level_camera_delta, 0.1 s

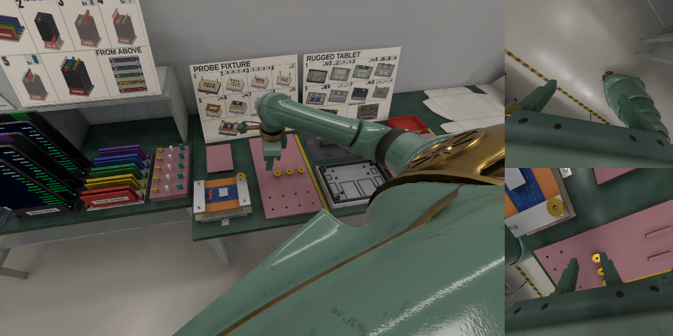R 53 522 413, -1 100 0, -4 0 100, 38. L -535 424 -153, 0 100 0, 79 0 62, 110. Base. Head -38 53. Camera 623, 0 80 60, 100 0 0

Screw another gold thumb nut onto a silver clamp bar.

R527510510500454499500 L500500500500500500500 E501500
